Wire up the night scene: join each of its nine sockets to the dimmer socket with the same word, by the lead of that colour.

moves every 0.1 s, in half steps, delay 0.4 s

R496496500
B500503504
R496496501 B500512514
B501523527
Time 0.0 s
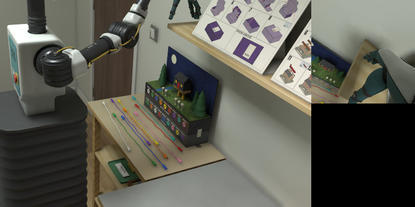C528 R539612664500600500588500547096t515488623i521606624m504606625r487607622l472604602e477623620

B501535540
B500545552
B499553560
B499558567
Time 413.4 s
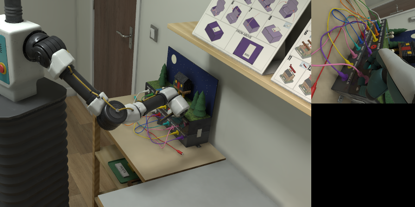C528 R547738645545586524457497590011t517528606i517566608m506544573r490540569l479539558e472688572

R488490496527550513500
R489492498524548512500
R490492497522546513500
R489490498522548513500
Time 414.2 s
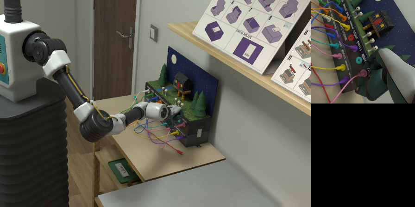C528 R542734642545587521528464589011t517529606i517566608m506544574r490540566l479539560e460689554

R490492495527560515500
R490488495530564516500
R489486498530564516500
R489488498530562516500
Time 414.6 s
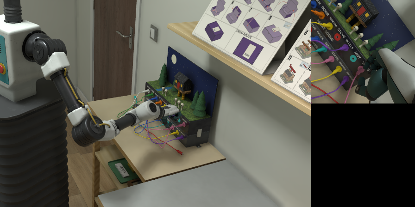C528 R540733640545587520558455568011t517529606i517566608m506544574r490540566l479539560e453695555

R490488497530564516500
R498490501530564516500
R504494505530562516500
R509498507530562516500
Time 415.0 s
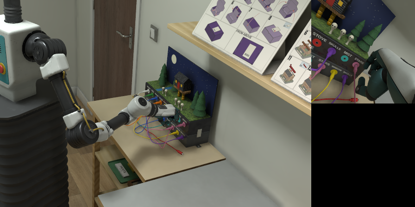C528 R538732639544588519584453527011t517529606i517566608m506544574r490540566l479539560e446703560

R510500509528564517500
R510500509528564517500
R511500511528564517500
R512502508528562517500
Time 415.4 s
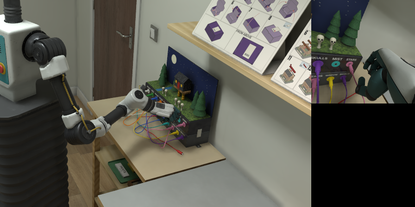C528 R538730639542589520590462480011t517529606i517566608m506544574r490540566l479539560e442711574

R514502508527562515500
R512504508525554514500
R512504508521544511500
R514506508514528508500
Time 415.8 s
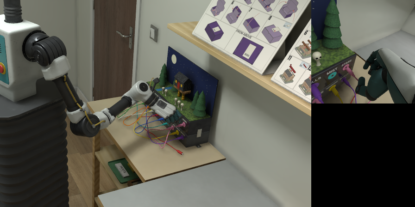C528 R541731641540589520575480437011t517529606i517566608m506544574r490540566l479539560e444713592

R516508507506514504500
R510506505
hold
hold
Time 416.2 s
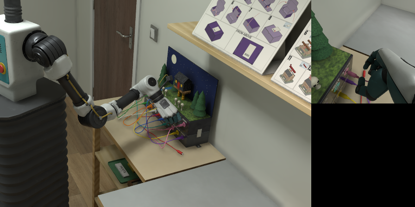C528 R543733642540589521549498413011t517529606i517566608m506544574r490540566l479539560e450709605

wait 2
R511516506502504499500
R522534513
R518538512501504497500
R507526506499502498500
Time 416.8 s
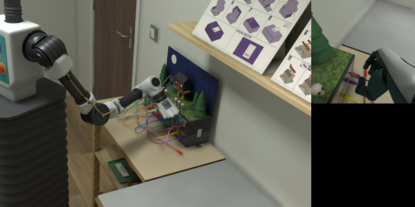C528 R546734643539590520546500411011t517529606i517566608m506544574r490540566l479539560e452708608

R500512500
R497502499
hold
Rt500505500i501495500
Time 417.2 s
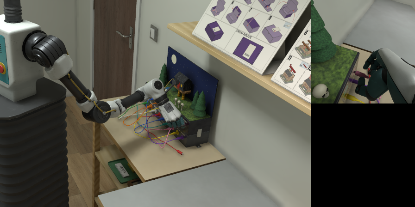C528 R549740645540589520544501410011t517529606i517566608m506544574r490540566l479539560e453706611

hold
Ri500495500
Ri500495500
Ri500495500
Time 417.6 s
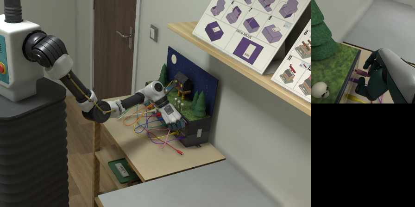C528 R549742645540589520544500410011t517529606i517566608m506544574r490540566l479539560e453706612

Rt500502500i501495500
Rt501500500i500499499
Rt501510495i502489493m500500499r500500499l500500499
Rt503521487i505480485m500500497r500500497l500500497
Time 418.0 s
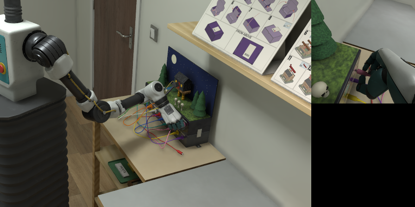C528 R549742645540589520544500410003t517533606i518560608m506544574r490540566l479539560e453706612

Rt504528479i506475478l501500497
Rt504526481i506476480m500500497r500500497
Rt504527481i506474480m500500497r500500497l501501498
Rm500500497l501501498
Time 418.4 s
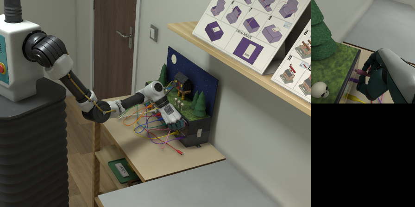C528 R549742645540589520544500410001t518534606i518557608m507544574r490540566l478539559e453706612

Ri506474479m500500497r500500497l500500498
Rm500500497l500500498
Rm500500497r500501497l500500498
hold
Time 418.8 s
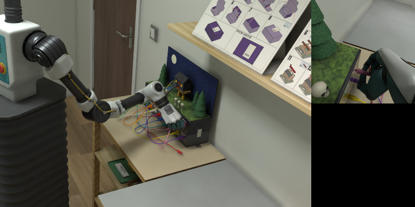C528 R549742645540589520544500410000t518537605i519556607m507544570r490540562l479540556e453706612

Rm500500497r500501498l500501498
R497494499
hold
Rm500501499r499501499l500501499
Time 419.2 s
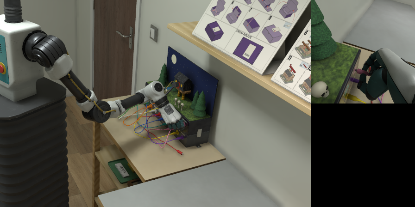C528 R549742645540589520544500410000t518537605i519556607m507544565r490540558l479540553e453706612

hold
hold
R500494500500502500500r500502499
R501494504500506500500
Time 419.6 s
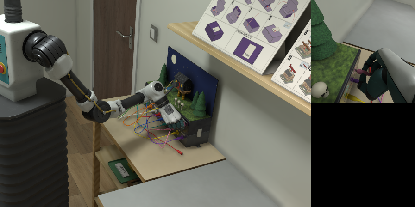C528 R549742645540589520544500410000t517537605i519556607m507544563r490542557l478542551e453706612

R505494507
R508494510
R511494511
R511494513
R512494515
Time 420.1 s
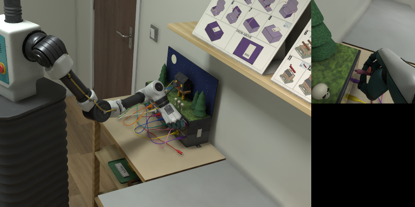C528 R549742645540590519542500409000t516537605i519557607m507545562r490543556l478542551e453706613

R512494515
hold
Rt509526481i507472478
hold
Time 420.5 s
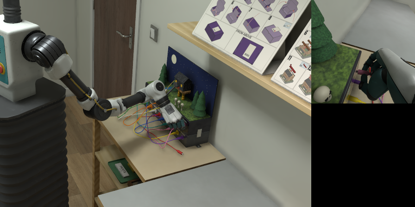C528 R550742645540590518541500409000t514538605i519557607m507545562r490543556l478542551e454705614

hold
R502492516502508499500
R496492519502514499500
R501494519500512500500
R507494519
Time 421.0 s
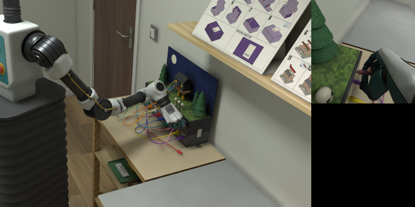C528 R551742645541590518541500409000t513538604i519557607m507545562r490543556l478542551e454705615

R511492517
R511492517
hold
R513494516
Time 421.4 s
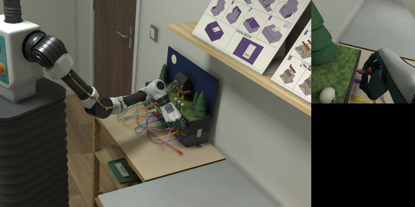C528 R550742646542590515534500406000t514539604i518558608m507545562r490543556l478542551e455704618

hold
R510492515
hold
hold
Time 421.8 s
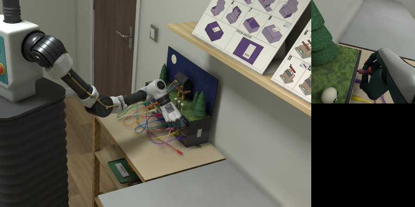C528 R550742646542590515534500406000t513540604i518558608m507545562r490543556l478542551e455703619

R505490513500504500500
R501490513498508501500
R504490516
R511492517
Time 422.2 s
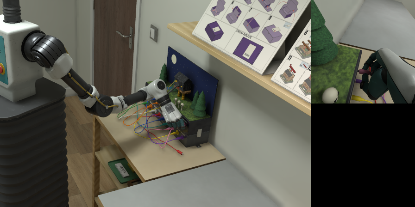C528 R550742646542590515534500406000t513540604i518559608m507545562r490543556l478542551e455703619

hold
R511490517502498499500
R509492513
hold
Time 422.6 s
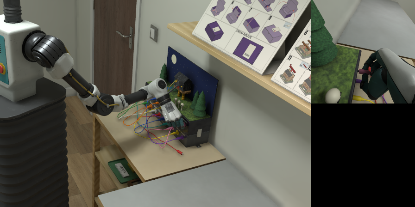C528 R550742646541590512530499404000t513540604i518559608m507545562r490543556l478542551e456702621

hold
R502494506
R496496500500500500500t508524482i507471478
Rt507517489i505476484m500500503r500499502l500499501
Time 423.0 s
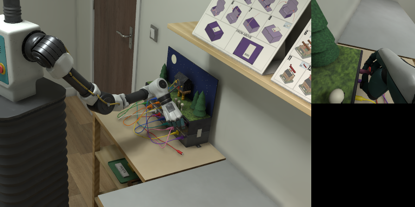C528 R551742647541590512530500404000t513540604i518559608m507545562r490543556l478542551e456701621

Rt505503499i502491495m500499506r500497506l501498505
Rt503493502i499503499m500498508r500498509l500499506
Rt503491503i499505500m500499508r500499507l501498507
Rt503491502i499505500m500500506r500500504
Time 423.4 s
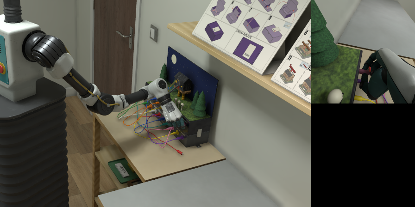C528 R551742647541590513530500404000t514540604i518559608m507545562r490543556l478542551e456701621

Rt501496501i499504500m500500502
Ri500501500m499501502r500500501
R494496496t499501500
R478484487t499501499i500499500m499501502
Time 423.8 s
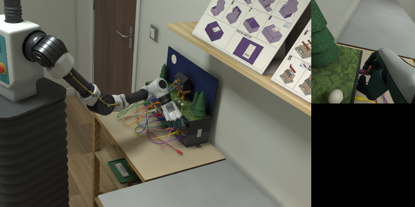C528 R551742647541590513530500405006t517532607i518562608m507543572r490541565l479539558e456701621

R461472477498496501500i500499500
R450462470484478504500
R449460468471458507500m501500500
R457464467461444509500
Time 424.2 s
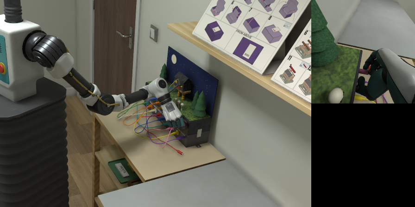C528 R550741647541590513530500404009t518530607i518565608m506544574r490541566l479539559e456702621

R471470468459440510500
R488478468457438510500
R503486469457438510500
R514500471457438510500
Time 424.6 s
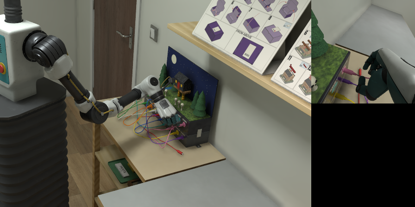C528 R541735641536593508547490412008t517531606i518564608m506544575r490541566l479539559e450708612

R519512478459438511500
R520522484459438511500
R517526489459438510500
R514530492457438510500
